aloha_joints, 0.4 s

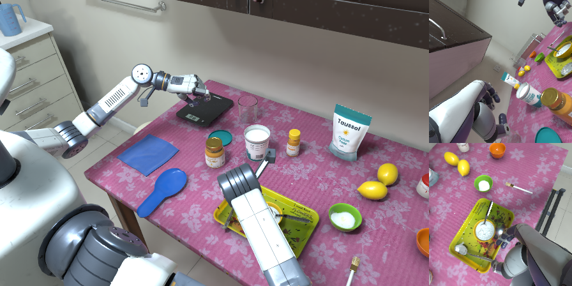R joints 33 69 -35 138 63 -92 153, 425 -248 149, 32 61 -72, 10 -78 -62, 32, tips 14 23 124, 23 70 125, 6 71 125, -10 40 66, -21 39 60. L joints 47 25 -27 81 86 -57 -62, 685 93 202, 46 -41 -79, -17 83 -53, 14, tips 17 -26 107, 17 -68 107, 6 -43 74, -10 -40 66, -21 -39 60. Torso joints 644. Base. Camera -6 -521 837, 57 48 -67, 60 -80 -7
[0.822, 0.443, -0.468, 1.408, 1.502, -0.997, -1.080, 0.15, 0.017, -0.026, 0.107, 0.017, -0.068, 0.107, 0.006, -0.043, 0.074, -0.010, -0.040, 0.066, -0.021, -0.039, 0.060, 0.578, 1.210, -0.607, 2.401, 1.107, -1.599, 2.665, 0.34, 0.014, 0.023, 0.124, 0.023, 0.070, 0.125, 0.006, 0.071, 0.125, -0.010, 0.040, 0.066, -0.021, 0.039, 0.060, 0.644, 0.000, 0.000, 0.000]

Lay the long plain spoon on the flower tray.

done
